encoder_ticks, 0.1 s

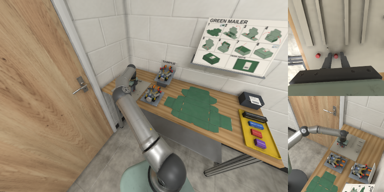R joints -21 70 -63 56 58 81 112, 723 -40 15, 0 0 -100, 65 -76 0, 27. Torso joints 479. Base. Head -21 44. Camera 9 121 626, 67 -26 -69, -36 -93 0
1809,2844,1326,2687,2712,2968,3320,27,479,0,0,2048,1810,2548

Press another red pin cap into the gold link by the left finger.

1809,2843,1326,2688,2712,2968,3320,0,479,0,0,2048,1812,2547
